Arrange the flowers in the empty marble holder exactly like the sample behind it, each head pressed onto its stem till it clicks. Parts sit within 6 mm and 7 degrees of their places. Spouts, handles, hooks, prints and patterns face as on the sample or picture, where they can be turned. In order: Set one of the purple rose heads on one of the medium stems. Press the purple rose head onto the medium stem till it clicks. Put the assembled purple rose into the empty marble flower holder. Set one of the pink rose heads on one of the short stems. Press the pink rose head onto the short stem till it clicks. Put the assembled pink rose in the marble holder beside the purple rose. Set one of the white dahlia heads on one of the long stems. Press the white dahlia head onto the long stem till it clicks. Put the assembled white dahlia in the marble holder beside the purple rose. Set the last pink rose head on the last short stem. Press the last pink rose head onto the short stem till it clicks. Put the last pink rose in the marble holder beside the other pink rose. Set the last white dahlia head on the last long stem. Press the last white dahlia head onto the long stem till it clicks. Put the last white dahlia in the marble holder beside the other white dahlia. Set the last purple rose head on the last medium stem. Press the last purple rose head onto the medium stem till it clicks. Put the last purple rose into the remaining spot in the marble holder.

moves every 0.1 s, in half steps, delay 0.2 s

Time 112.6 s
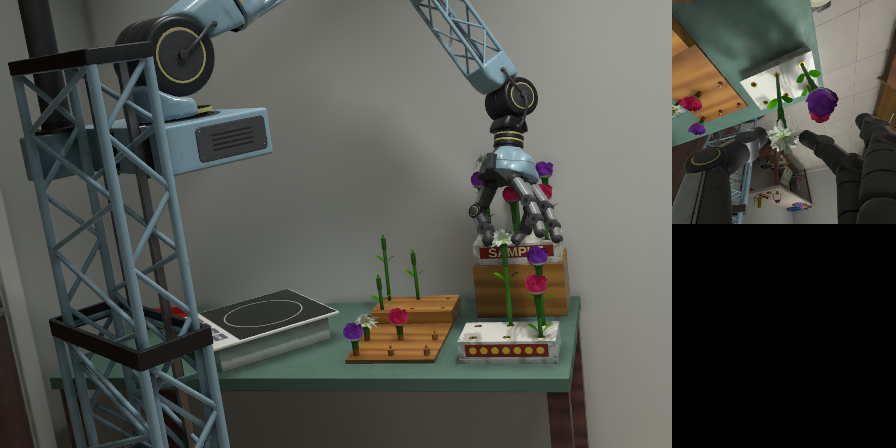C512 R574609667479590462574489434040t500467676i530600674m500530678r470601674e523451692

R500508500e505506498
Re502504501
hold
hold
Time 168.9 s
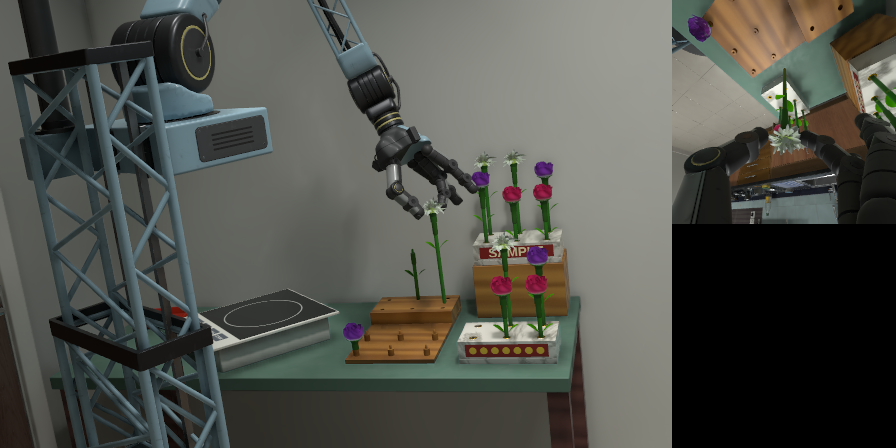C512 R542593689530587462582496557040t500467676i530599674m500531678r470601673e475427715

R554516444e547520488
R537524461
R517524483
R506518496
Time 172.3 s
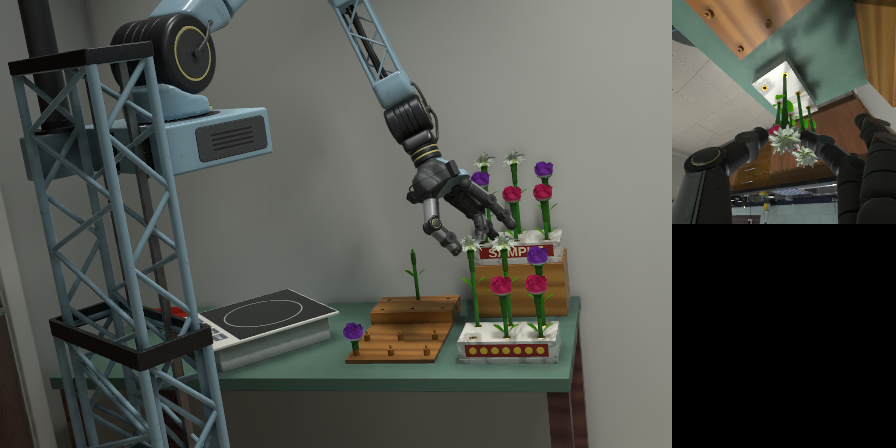C512 R557610673529588462582498558040t500467676i530599674m500531678r470601673e492445718

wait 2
Rt500504500m500494499r500499500
Rt500501500m500498500r500499500
Rt500499500m500501500r500501500
Rr500501500
Rt500499500m500501500
Rt500499500m500501500
Rt500496500m500503500
Rt500494500i500508496m500505500r500507496
Ri500516490r500515490
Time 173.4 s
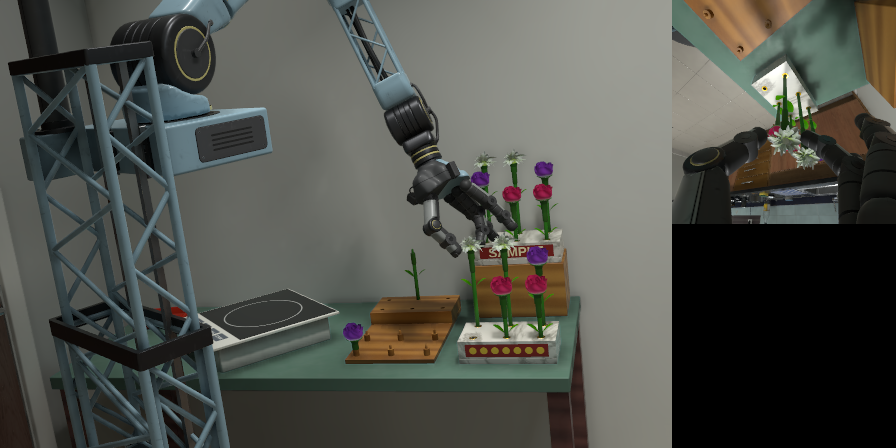C512 R557611673529588462582498558044t500465676i530599674m500533678r470601673e492446718

Rt500497500i500519488r500516489
Rt500499500i500516489r500515489
Ri500511492r500511492
R500496500i500506495r500507494
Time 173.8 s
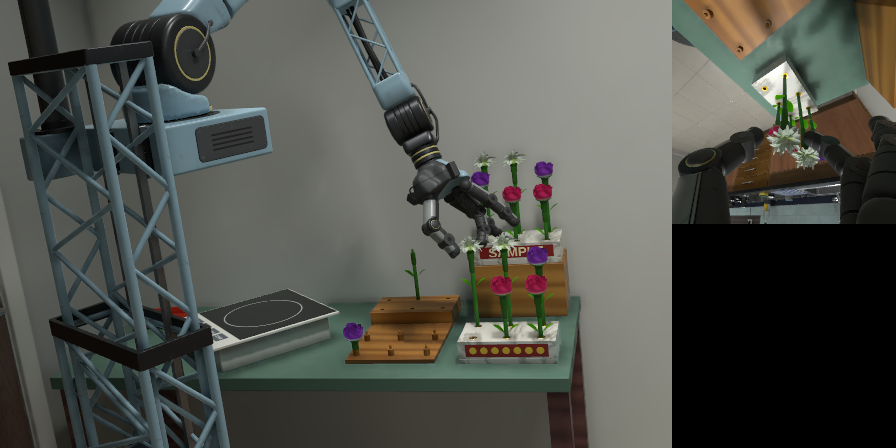C512 R557611673529588462582498558053t500461676i530615664m500537678r470615665e492446719

R500486500r500504497
R500472500i500502498
R501454498r500504496
R498444499500498500500t500498500m500502500r500502498
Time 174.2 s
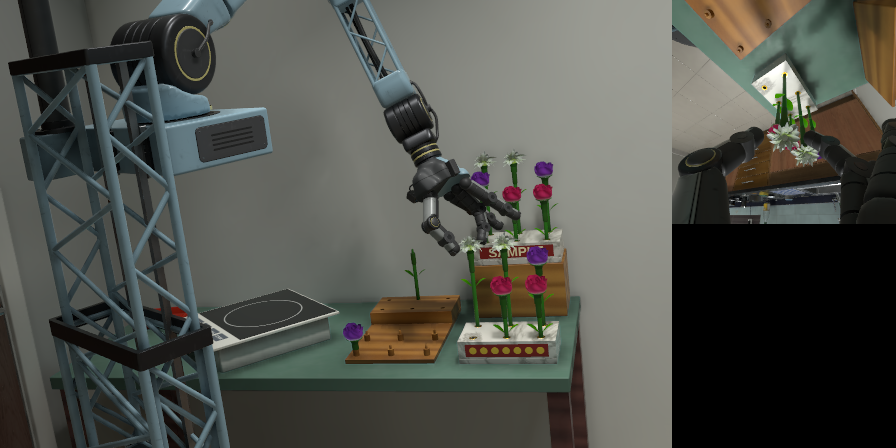C512 R557609673529588462582498558053t500461676i530623658m500537678r470622659e492444718

R489456502500484500500t500497500m500503500
R476476506500470500500r500503497
R470494512500462500500r500503497
R469504509500462500500
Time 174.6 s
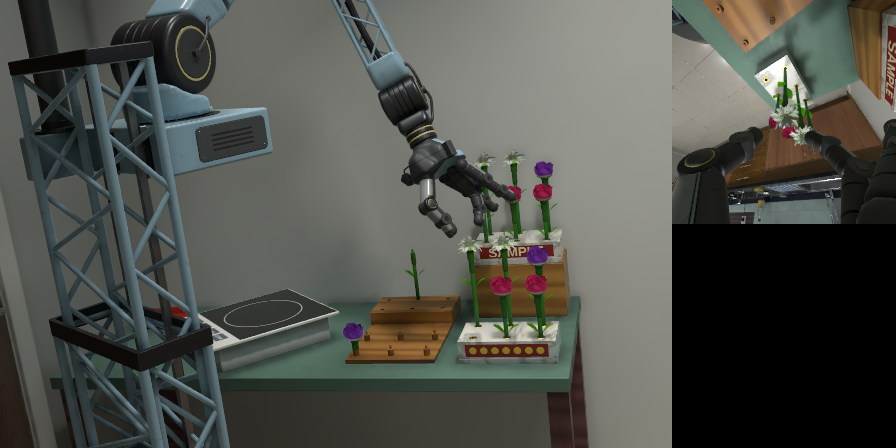C512 R555600673532588465577498564057t500459676i530624657m500539678r470622659e488435714

R472510506500462500500
R473512504500462500500
R474512505499460502500e415576570
R476512506500460500500e422582562
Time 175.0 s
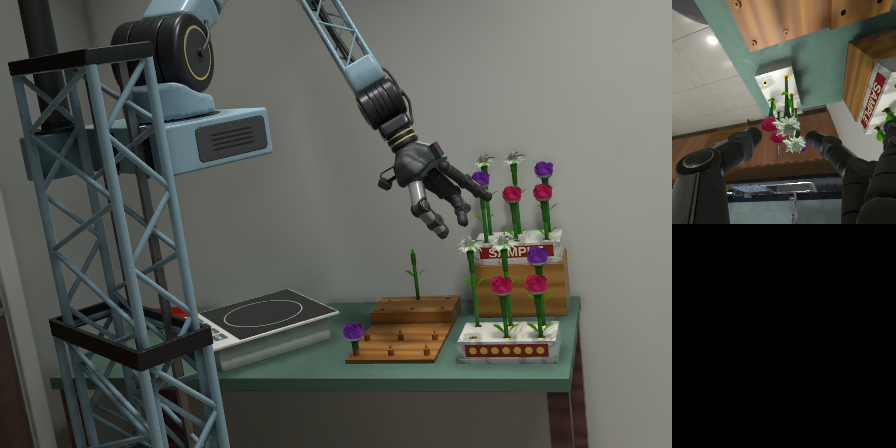C512 R549601675540588475556498583059t500458676i530624657m500540678r470622659e472442727

R479512505502462501500e432582553
R480512503502462501500e441580546
R478512502500462500500
R480512503500462500500
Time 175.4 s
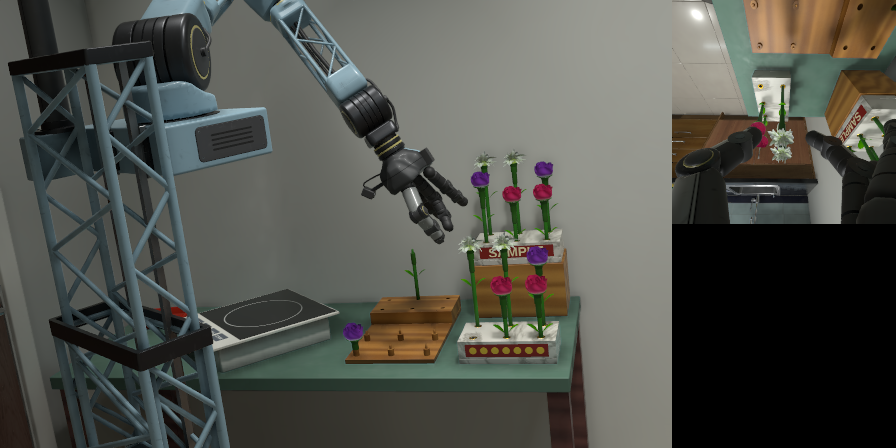C512 R545603677545589488531498595059t500458676i530624657m500540678r470622659e456457739

R480512503500462500500
R481514504502460501500
R482514502501460503500
R482512502499462502500e491566512
